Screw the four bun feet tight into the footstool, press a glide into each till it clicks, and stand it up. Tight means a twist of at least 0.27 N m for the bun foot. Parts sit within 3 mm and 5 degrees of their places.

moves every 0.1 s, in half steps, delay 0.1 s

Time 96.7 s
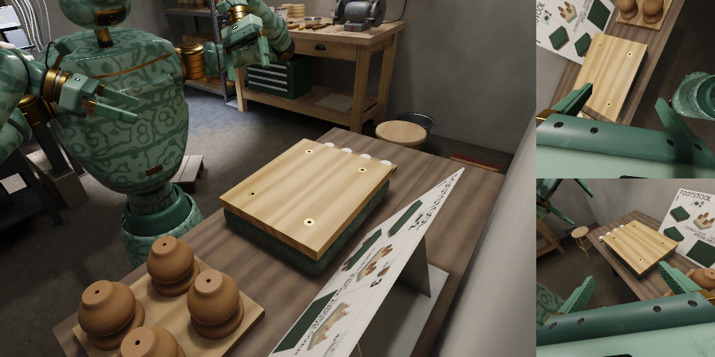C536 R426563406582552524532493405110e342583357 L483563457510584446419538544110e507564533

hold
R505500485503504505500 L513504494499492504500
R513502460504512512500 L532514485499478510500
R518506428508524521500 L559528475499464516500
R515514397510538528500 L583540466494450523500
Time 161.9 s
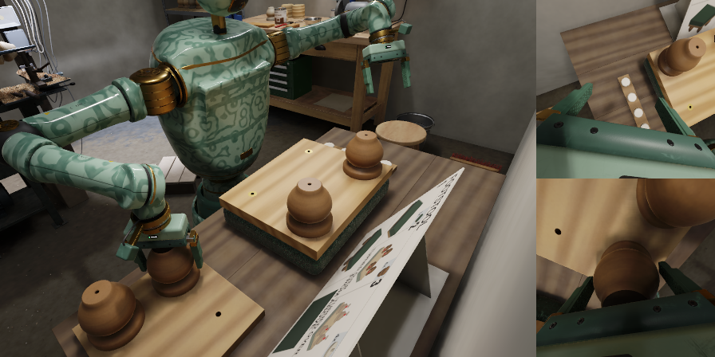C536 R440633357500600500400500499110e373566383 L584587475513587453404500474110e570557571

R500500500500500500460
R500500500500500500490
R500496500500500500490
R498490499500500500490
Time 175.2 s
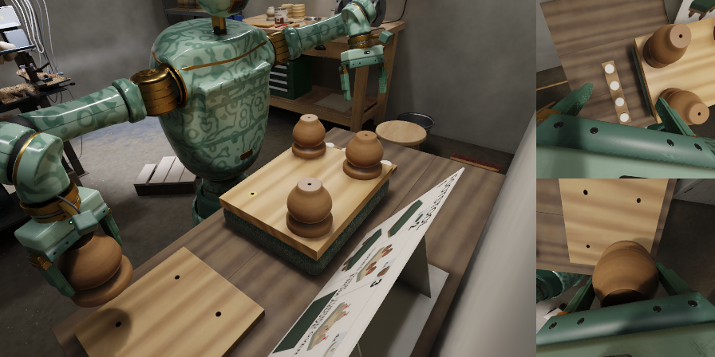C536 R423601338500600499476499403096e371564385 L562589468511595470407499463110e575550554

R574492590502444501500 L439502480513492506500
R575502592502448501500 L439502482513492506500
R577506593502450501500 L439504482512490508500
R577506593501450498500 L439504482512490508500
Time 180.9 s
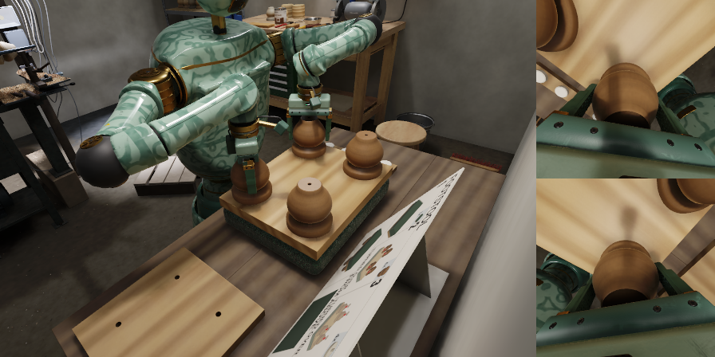C536 R483613406500600500493500400096e424570366 L523613456499600499406499534096e572550510

R497496501502600501500 L503498503499598497500
R497496501502598501500 L506500502499600497500
R499496502503598499500 L506500502499600497500
R499496502503600499500 L506500502499600497500
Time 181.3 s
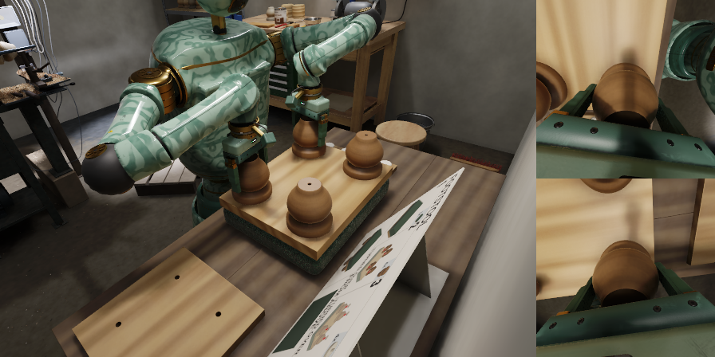C536 R483613406500600499427499432096e425575366 L523613456498600500455499589096e571546510

R499496502503600499500 L506500500499600497500
R499496502503600499500 L506498500497598497500
R501496503501600498500e498506499 L507498498497598497500
R501496503501598498500e496498499 L507498498497600497500
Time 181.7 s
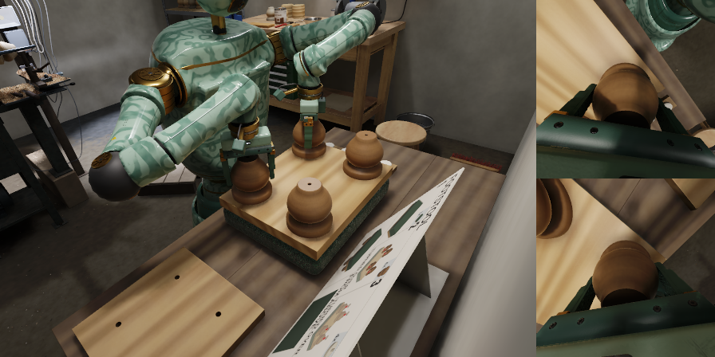C536 R482613406499600500400499501096e426578367 L523613457498600501528499596096e570543510

R501496503501598498500e496500499 L505498497497600497500
R501496503501598498500e496500499 L506498496496600499500
R501496503501594498500 L506498496498598499500
R503496503501564498500 L504498495498566499500
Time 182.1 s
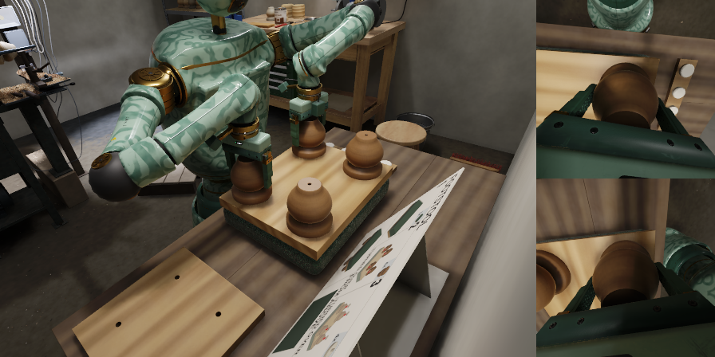C536 R482613406499600500428499569096e426579367 L523613457499600502587500550096e569539509

hold
R504496501501504498500
hold
R504498501501500498514 L504498495496502499514
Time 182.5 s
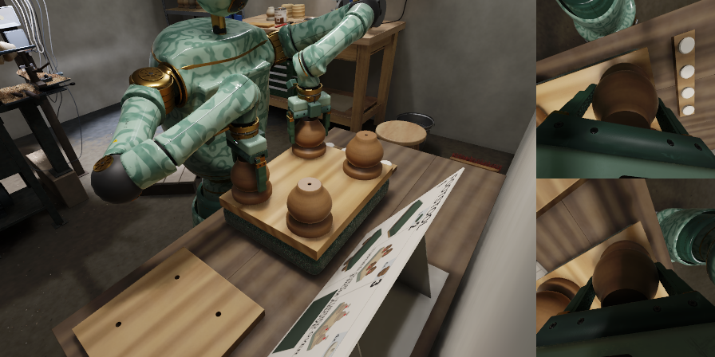C536 R482613406499600500443499582096e426580367 L523613457500600502595500532096e568539509

hold
hold
R499500502
R497500501500496500500 L497500501500496500500
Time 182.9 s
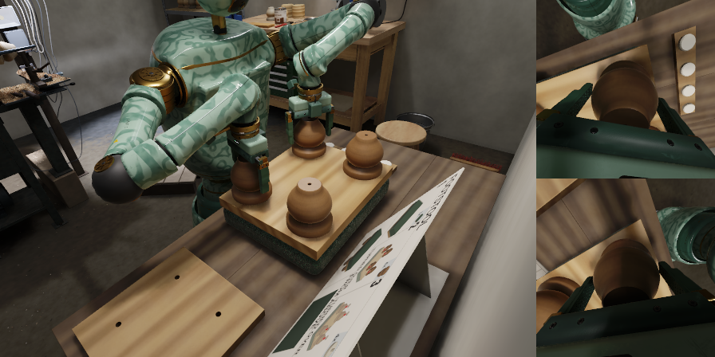C536 R483613406500600500443500582110e426580367 L524613456500600501595500532110e568539510

R497500501498462499500 L497500501499462502500
R500500500498418499500 L499500502501420503500
R499498502500396500500 L499498502502398501500
R497498501500392500500 L499498502500392500500
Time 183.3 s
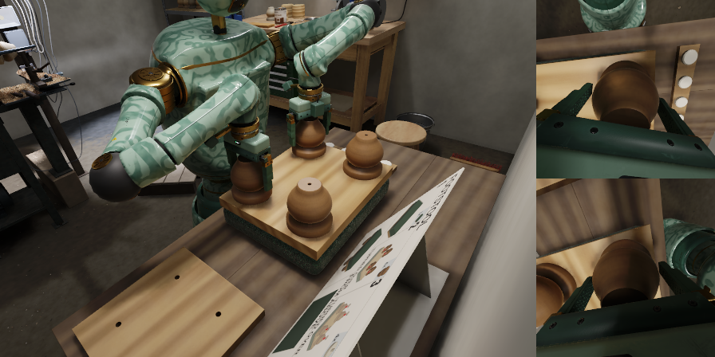C536 R483614406500600500415500552110e425576367 L524613457499600501575500567110e569541510

R498498499500392500500 L497500501500390500500
R500498500500392500500 L499500502500390500500
R499498502500392500500 L500500500500392500500
R499498502500392500500 L500498500500392500500
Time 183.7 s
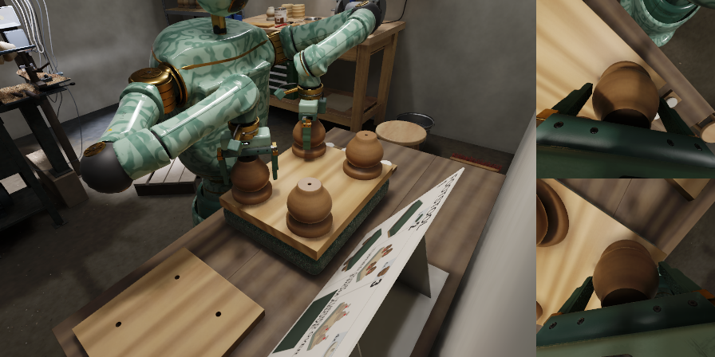C536 R483613406500600500404500472110e424570366 L523613457499600501500499600110e570544510

R498498499500392500500 L500498500500392500500
R498500499500392500500 L499500502500392500500
R499500502501390498500 L497500501500390500500
R499498502501392498500 L499500502500390500500
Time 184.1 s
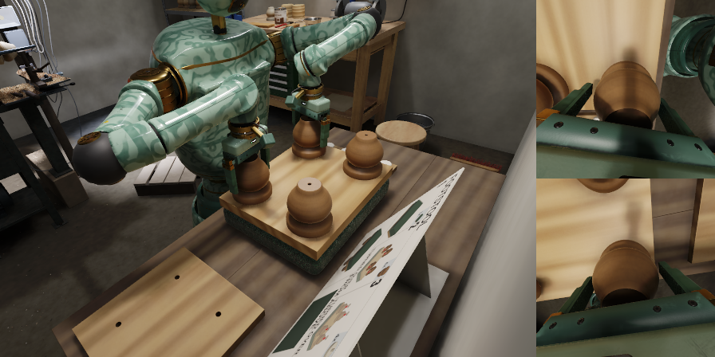C536 R483614406499600500456500410110e423566366 L523613457499600500426499568110e572548510

R500498500498392499500 L499498502500390500500
R500498500498390499500 L500498500501392498500
R500498500500390500500 L500500500501392498500
R497498501500392500500 L499500502500392500500
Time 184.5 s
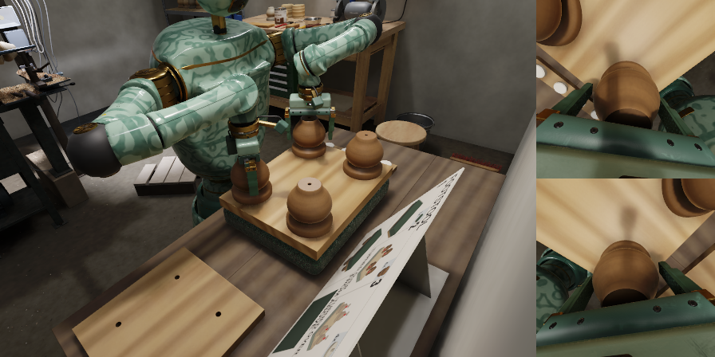C536 R483613406500600500538500407110e423561366 L524613457500600500400500490110e572552510

R497500501500394500500 L499500502500392500500
R499500502500392500500 L499500502500392500500
R500498500500392500500 L497500501500392500500
R500498500500392500500 L497498501500392500500
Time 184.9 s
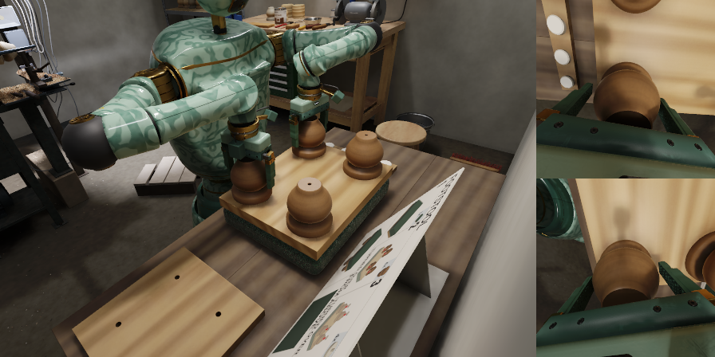C536 R483613406500600500594500465110e422558366 L524613457500600500440500420110e573558509

R500498500500390500500 L499498502501392498500
R498498499500390500500 L499500502501392498500
R497500501500392500500 L500500500500390500500
R499500502500392500500 L500500500500390500500
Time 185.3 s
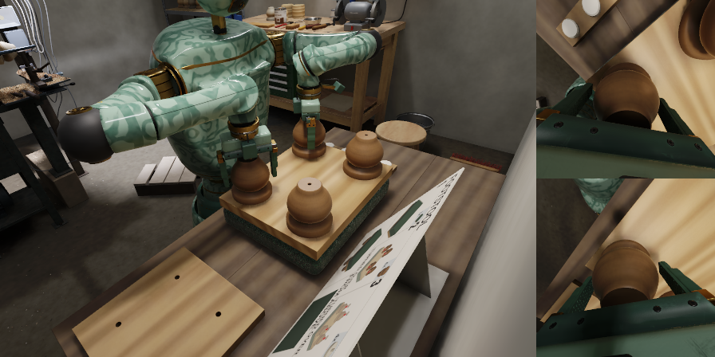C536 R482613406500600500589500546110e422555367 L523613457501600501519501402110e573564509

R499498502500390500500 L499500502500392500500
R500498500498394499500 L497500501500396500500
R500500500498430499500 L497500501500430500500
R497500501500474500500 L499500502500472500500
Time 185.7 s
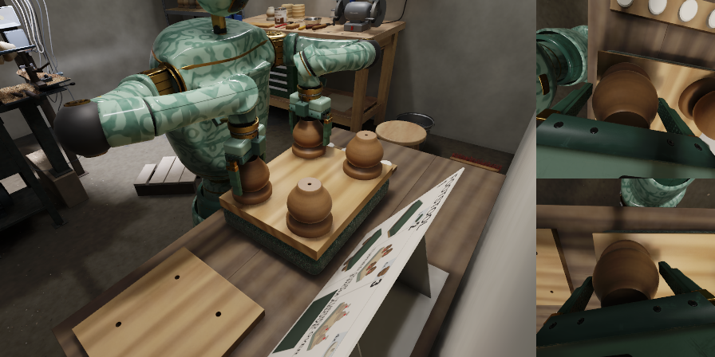C536 R483613406500600500530500595110e422552367 L523613457500600501583501444110e573569508

hold
R500498500500500500500
hold
hold
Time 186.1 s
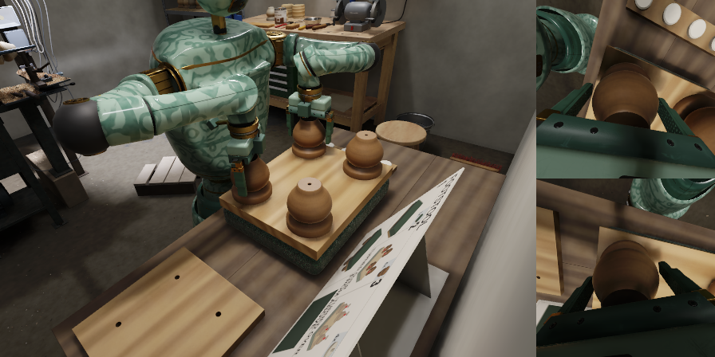C536 R483613406500600500524500597110e422552367 L523613457500600501586501449110e573570508

R499500502500500500460 L500498500500500500460
R499498502500500500460 L500498500500500500460
R498498499500500500490 L500498500500500500460
R498498499500500500490e499494502 L500498500500500500490
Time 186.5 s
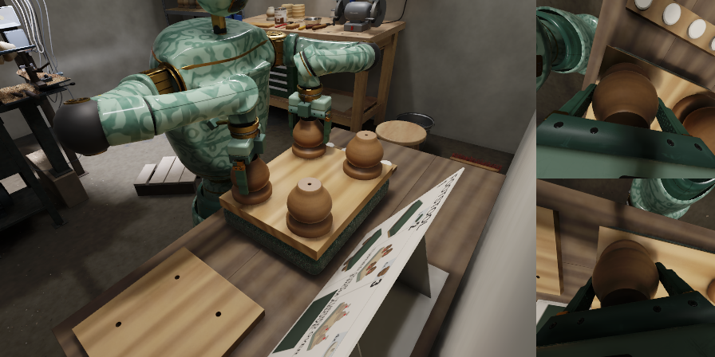C536 R483613406500600500524500597097e422552367 L523613457500600501586501449097e573570508

R498498499500504500490e501494503 L500498500500504500490
R500498500500538500500e502500501 L500498500500538500490
R500498500500582500500 L500498500500580500500
R500498500500604500500 L499498502500602500500
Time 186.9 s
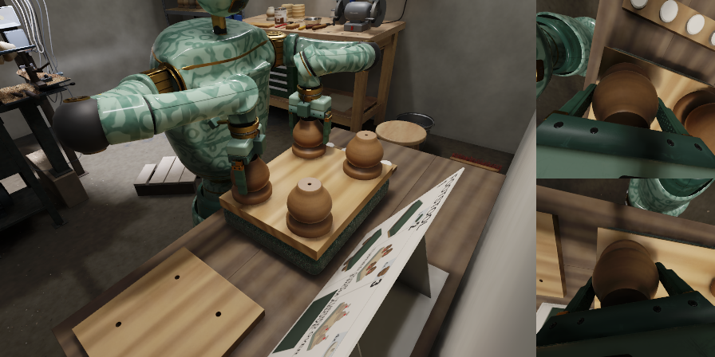C536 R483613406500600500544500590097e422552367 L524613457500600501573501432097e573567508

R500498500500608500500 L497498501500608500500
R498498499500608500500 L497498501500610500500
R498498499500608500500 L497498503500610500500
R500498500500608500500 L497498503500608500500
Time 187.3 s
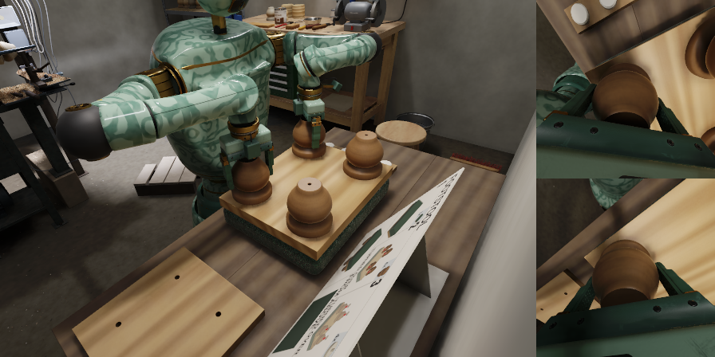C536 R483613406500600500596500528097e422556366 L524613457500600501500501400097e573560509

R500498500500610500500 L497498503500608500500
R500498500500608500500 L496498505498608499500
R500498500500608500500 L496498505498610499500
R498498499500608500500 L498498506500610500500
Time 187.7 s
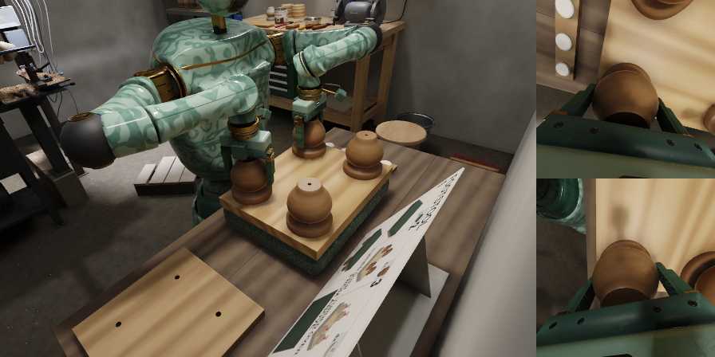C536 R483614406500600500586500448097e422560366 L524613456501600500426501433097e572554509

R498498499500610500500 L497498508500608500500
R500498500500610500500 L497498508502608501500
R500498500500608500500 L499498508502608501500
R500498500502608501500 L499498508502608501500
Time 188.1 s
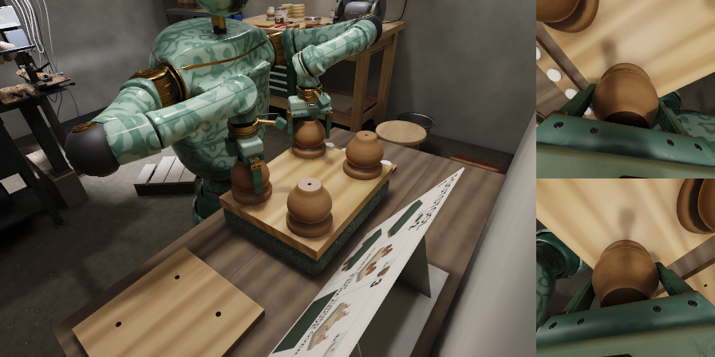C536 R482614406500600500518500402097e423564366 L523613456500600499401500510097e572550510

R500498500502608501500 L501498509502608501500
R500498500502608501500 L502498507502608501500
R500498500502610501500 L504498508502608501500
R500498500503608499500 L504498508501608498500
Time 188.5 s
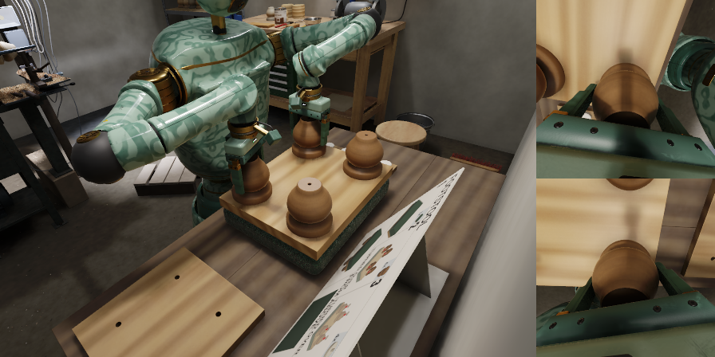C536 R482614406500600499440499420097e424568366 L523613456499600499441500581097e571546510

R500498500503608499500 L504498506501608498500
R500498500501610498500 L504498506501608498500
R500498500501610498500 L505498504501608498500
R500498500501608498500 L505498504501608498500
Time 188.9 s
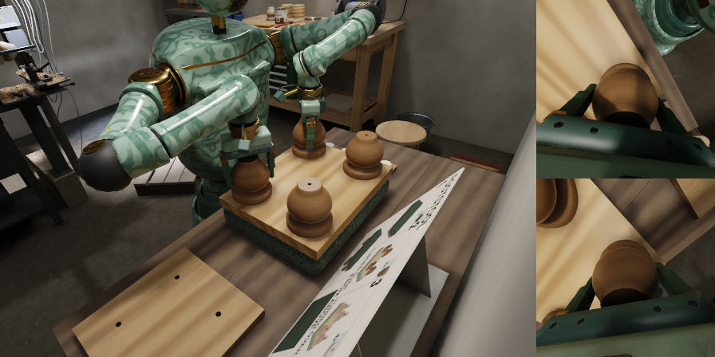C536 R482614406499600500400499491097e425573366 L523613457498600501520500598097e570542510

R500498500501610498500 L506498502501608498500
R500498500501608498500 L506498502501608498500
R500498500501604498500 L504498501498604499500
R500498500501572498500 L504498499498570499500
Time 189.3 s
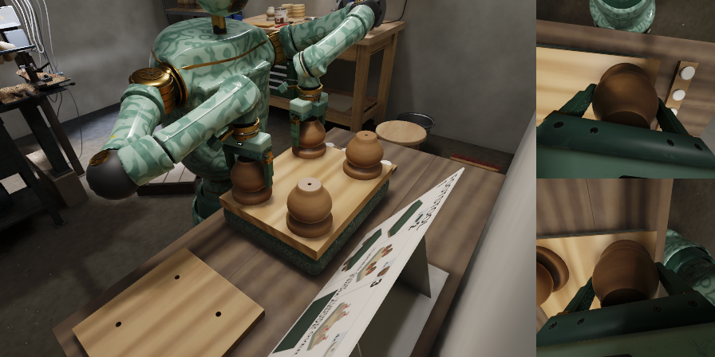C536 R482614406499600500426499567097e426579367 L523613457499600502586500551097e569539510

R500498500498528499500 L503498499500528500500
hold
L503498499
L500500500500500500500
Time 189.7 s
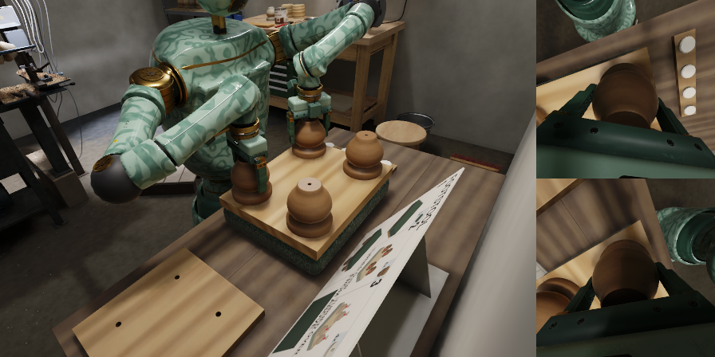C536 R482614406499600500443499582097e426580367 L523613457499600502595500531097e568539510

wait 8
R500498500501500498514 L500500500500500500514
hold
hold
hold
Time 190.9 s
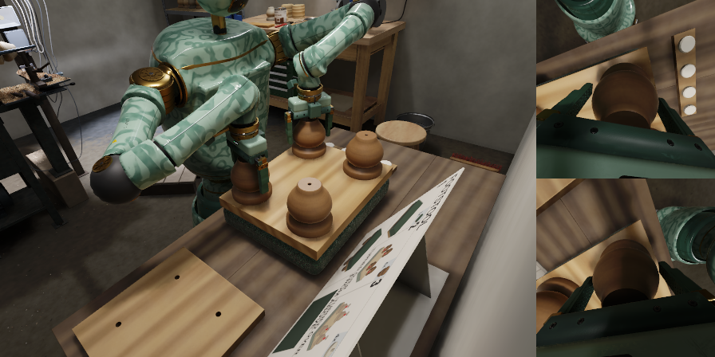C536 R483614406500600501443500582110e425580367 L523614457499600502595500531110e568539509

R498500499497478501500 L499498502498478499500
R498500499498434499500 L500498500500434500500
R499498502500402500500 L500498500499402502500
R499498502500394500500 L500498500499392502500
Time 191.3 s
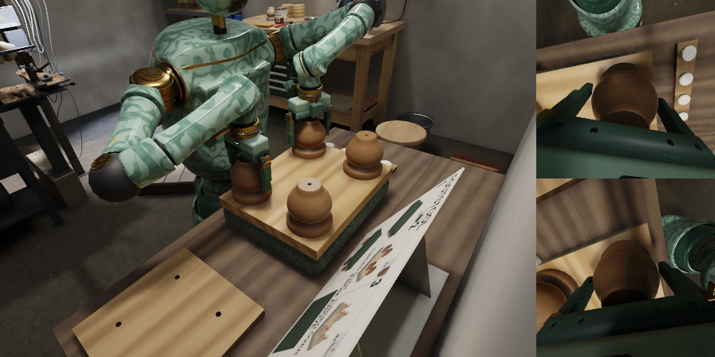C536 R482614406500600500419500559110e425576367 L523613457498600502580500560110e569541510

R499498502500392500500 L499498502502390501500
R500498500500392500500 L497500501502390501500
R500498500500392500500 L498500499500392500500
R499498502498392499500 L500500500500392500500
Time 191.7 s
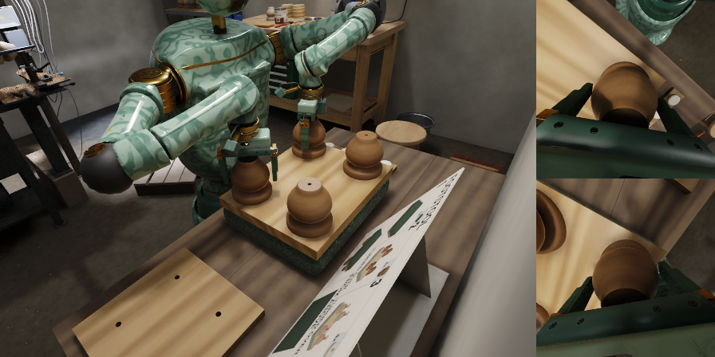C536 R483614406500600500402500480110e424571366 L523613457497600501509500600110e571544511

R499500502499392497500 L499498502502392501500
R498500499501390498500 L499498502503392499500
R498498499500392500500 L500500500503392499500
R500498500500392500500 L500500500500392500500
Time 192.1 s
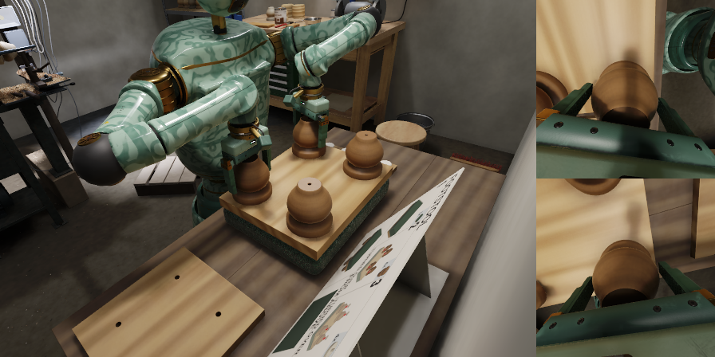C536 R482614406500600500449500414110e423566366 L523613457498600500432498574110e571547511

R501498503500392500500 L499500502500390500500
R499498502500392500500 L499500502500392500500
R498498499500392500500 L500498500502392501500
R498500499500392500500 L499498502502392501500
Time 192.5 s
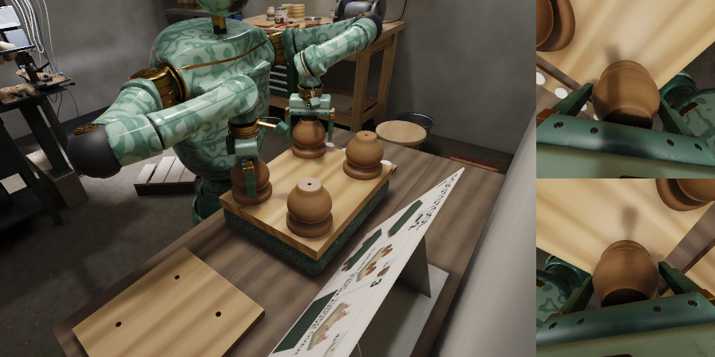C536 R482614406500600500529500404110e423562366 L523613457498600499400498499110e573552511

R499500502500392500500 L499500502503392499500
R499498502500392500500 L497500501503392499500
R500498500500392500500 L498500499502392501500
R500500500500392500500 L500500500500392500500
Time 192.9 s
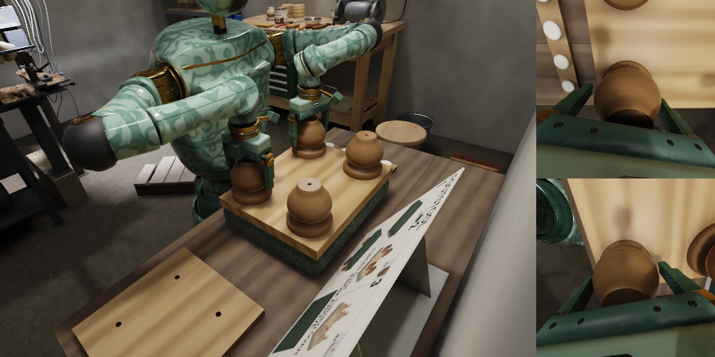C536 R482614406500600500586500448110e423559366 L523613457499600500426500433110e573555510

R499500502500390500500 L499500502503390499500
R499498502500392500500 L499498502503392499500
R500498500500392500500 L499498502502392501500
R500498500500390500500 L499500502502390501500
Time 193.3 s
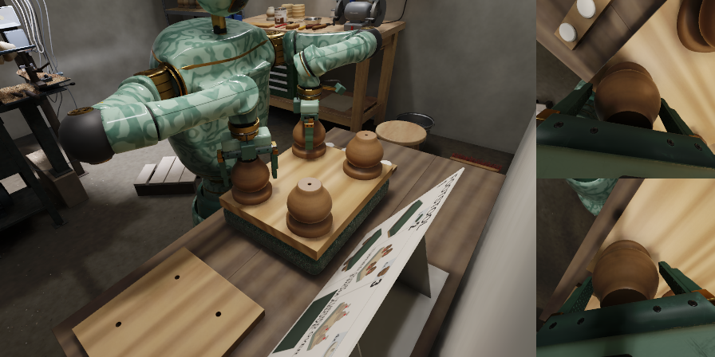C536 R483614406500600500592500538110e422555367 L523613457499600501511501401110e573562509

R499498502500392500500 L499500502503392499500
R497498501500392500500 L497500501503392499500
R498500499500412500500 L497500501500412500500
R500500500500456500500 L500500500500456500500
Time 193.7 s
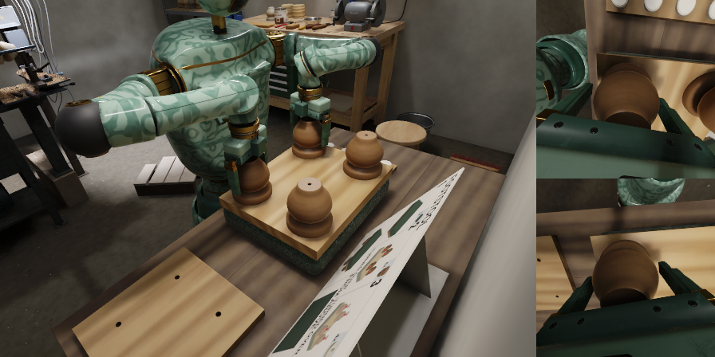C536 R482614406500600500535500594110e422552367 L523613457499600502580502440110e573569509

hold
hold
hold
R499498502500500500460 L499498502500502500460
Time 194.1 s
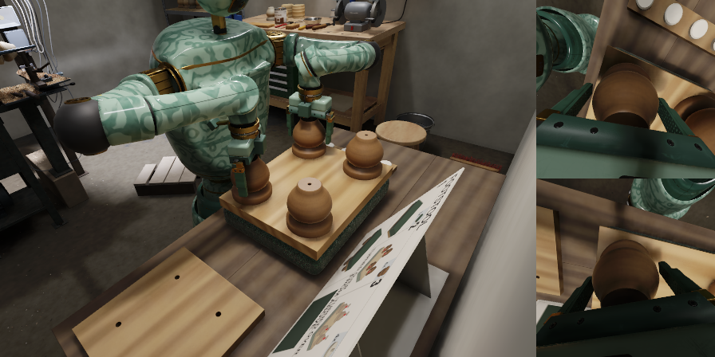C536 R483614406500600500524500597110e422552367 L523613457499600502586502449110e573569509

R499498502500500500460 L499498502500500500460
R499498502500500500460 L497500501500500500490
L497500501500500500490
R498500499 L497500501500500500490
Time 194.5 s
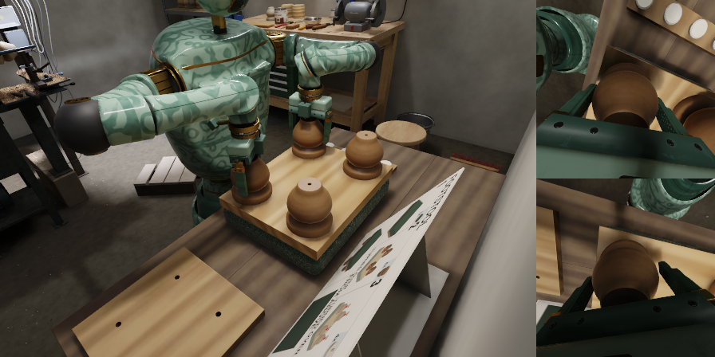C536 R483614406500600500524500597110e422552367 L523613457499600502586502449097e573569509

R498500499
R497500501500500500490
R497500501500500500490
R497500501500522500490 L497500501500522500500
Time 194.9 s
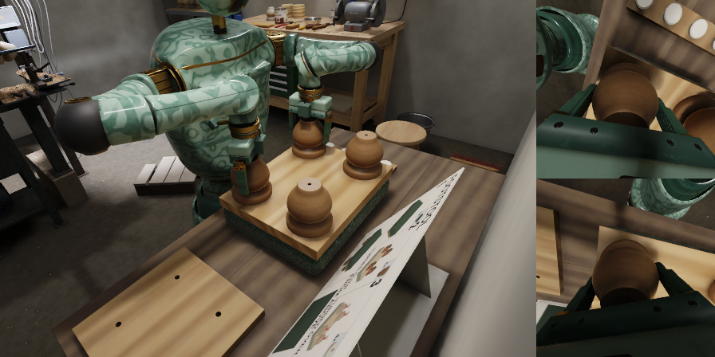C536 R483614406500600500524500597097e422552367 L523613457499600502586502449097e573569509

R497500501500566500500 L497500501500566500500
R499500502500598500500 L497500501498598499500
R499500502500608500500 L497500503498608499500
R499500502500608500500e501510498 L497500503498610499500
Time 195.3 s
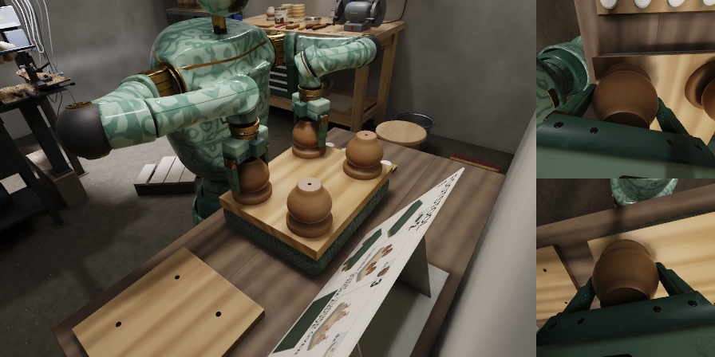C536 R483614406500600500578500563097e422555367 L524613457499600502539502408097e573563509

R499500502500608500500 L495500503497610501500
R499500502500608500500 L494498504496610501500
R499500502500608500500 L494498504496612501500
R499500502500608500500 L494498504496612501500
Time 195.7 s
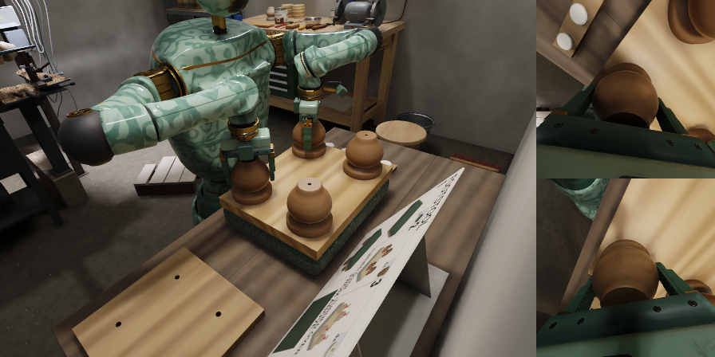C536 R482614406500600500599500485097e422557366 L524613456500600502458502409097e573557509

R499500502500608500500 L496498507495610503500
R499500502500608500500 L496498507497610503500
R500500500500610500500 L495498509496610505500
R500500500500610500500 L497498509498612506500
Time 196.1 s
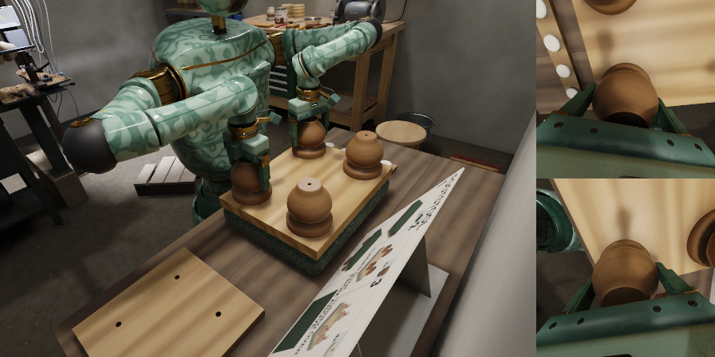C536 R482614406500600500555500416097e422561366 L523614456501600500405501470097e572552509

R500500500500608500500 L497498509500610506500
R500500500500608500500 L499498510501608504500
R500500500502608501500 L499498510501610504500
R500500500502608501500 L501498511503610503500
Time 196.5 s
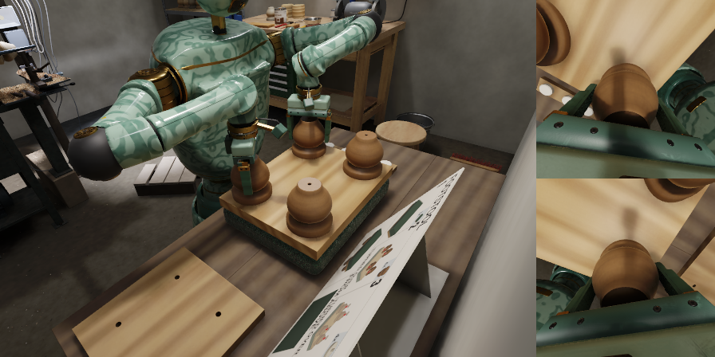C536 R482614406500600500476500403097e423566366 L523614456500600498414501551097e571548510

R500500500502610501500 L501498511503610503500
R500500500502610501500 L503498509504608501500
R500500500500610500500 L503498509502608501500
R501500498501608498500 L504498508503610499500
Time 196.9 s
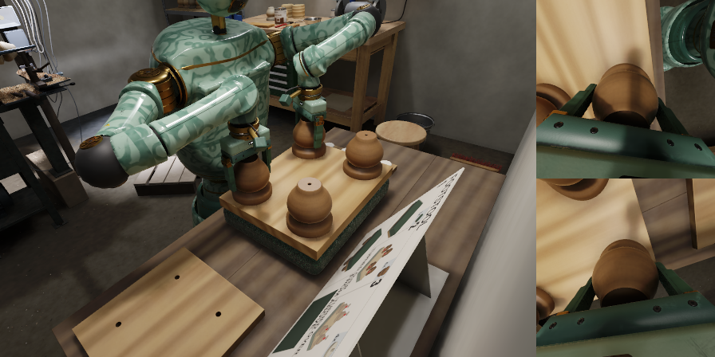C536 R482614407500600500412500453097e424570366 L522614456497600499480500598097e571545511

R501500498501608498500 L504498508501610498500
R501500498501610498500 L504498506501610498500
R501500498501608498500 L504498506501608498500
R501500498500608500500 L505498504498608499500
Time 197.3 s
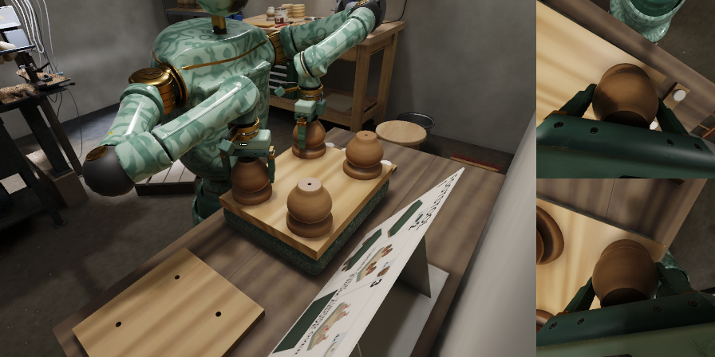C536 R482614407500600500406500534097e425576367 L523614457497600501559501581097e570541510

R501500498500610500500 L503498503498610499500
R501500498500588500500 L503498503498588499500
R501500498500544500500 L502498501498546499500
R500500500500512500500
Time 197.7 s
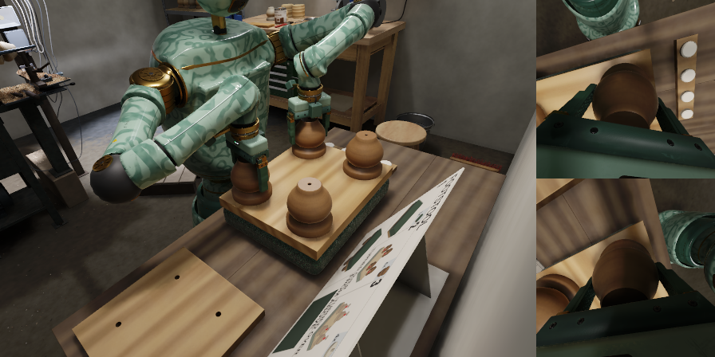C536 R483614407500600500442500582097e426580367 L523614457498600502595501533097e569539510

hold
hold
R500498500500500500514 L502498501500500500514
hold
hold
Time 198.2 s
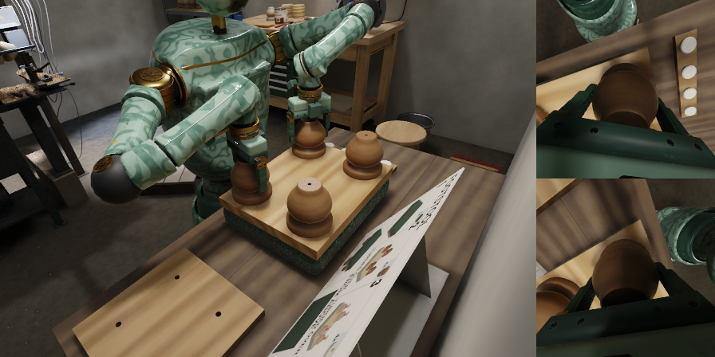C536 R483614406500600500443500582110e426580367 L523614457498600502595501532110e569539510

R498500499
R498500499500478500500 L497500501500480500500
R500500500498436499500 L497500501500436500500
R499498502498402499500 L500500500500402500500
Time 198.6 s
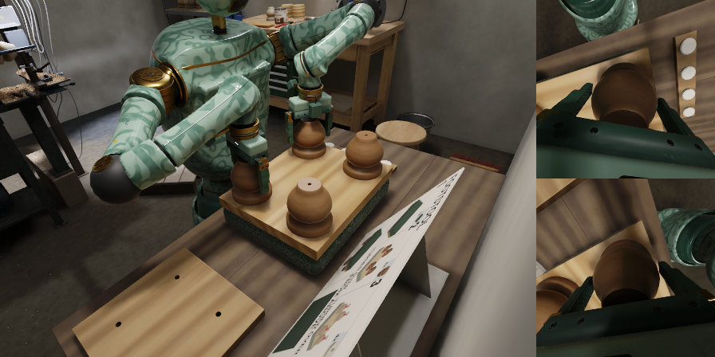C536 R483614406500600500432500574110e425578367 L523614457498600501590501544110e569540510

R499498502500392500500 L500498500502392501500
R499498502500392500500 L499498502502392501500
R500498500500392500500 L497500501500392500500
R500498500500392500500 L499500502500392500500
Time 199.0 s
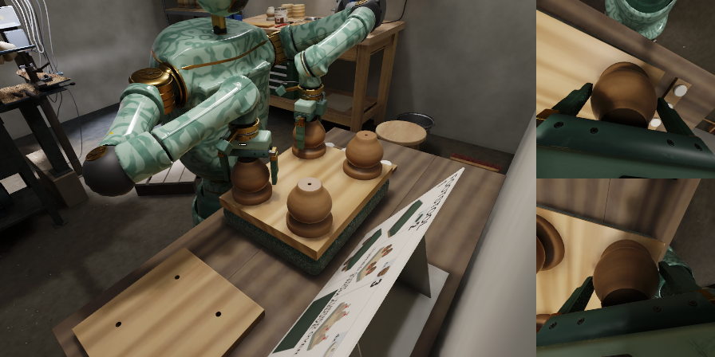C536 R483614406500600500400500501110e424572366 L523614457498600501529500596110e570543511

R498500499500392500500 L500500500502390501500
R497500501500392500500 L500500500502392501500
R499498502501390498500 L500498500502392501500
R499498502501390498500 L499498502500390500500
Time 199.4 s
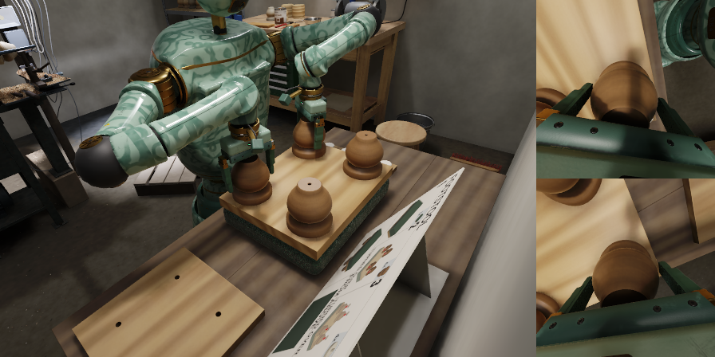C536 R482614406499600500432500427110e423567366 L523614457498600500449498586110e571547511

R500498500498392499500 L497500501501390498500
R500498500498392499500 L497500501503392499500
R499500502500392500500 L500500500502392501500
R499500502500392500500 L500500500500392500500e501510498
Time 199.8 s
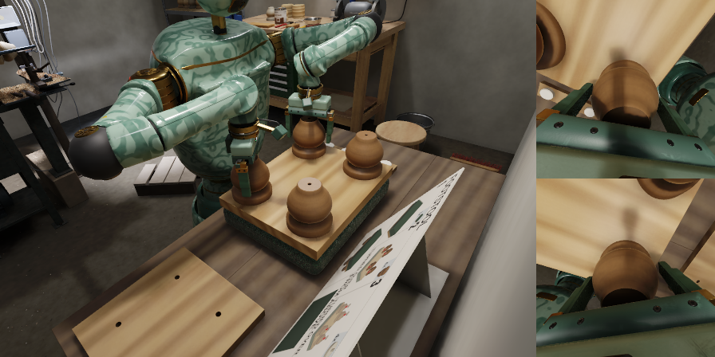C536 R483614406500600500499500400110e423564366 L523614457498600500405499530110e572550511

R500498500500392500500 L499500502500392500500
R498498499500392500500 L499498502503392499500
R500498500500392500500 L500498500502392501500
R499498502500390500500 L498500499502392501500
